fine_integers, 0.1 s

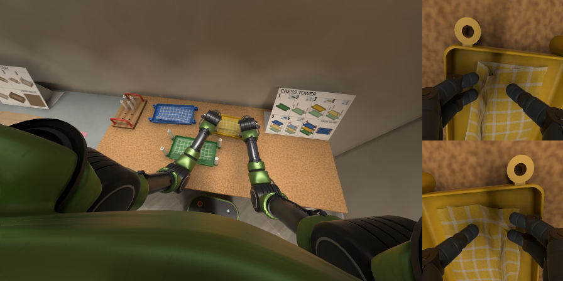R 628 -81 29, 13 0 -99, -99 3 -13, 36, tips 0 -26 146, 12 29 147, -12 25 146. L 629 109 30, 14 0 -99, 99 2 14, 34, tips 0 26 146, 12 -26 147, -12 -25 147. Base. Camera 97 14 845, 45 10 -89, 22 -97 0
62752,-8147,2904,-21133,21868,-1419,3625,0,-2608,14567,1151,2906,14716,-1151,2548,14638,62890,10885,3022,21194,21729,1512,3389,0,2564,14573,1151,-2553,14665,-1151,-2517,14660,0,0,0

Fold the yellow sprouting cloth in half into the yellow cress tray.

62751,-8162,3125,-21128,21867,-1423,3449,0,-2629,14570,1152,2506,14716,-1151,2515,14640,62865,10966,3142,21194,21726,1515,3391,0,2603,14568,1152,-2549,14660,-1151,-2533,14673,8,-2,-2
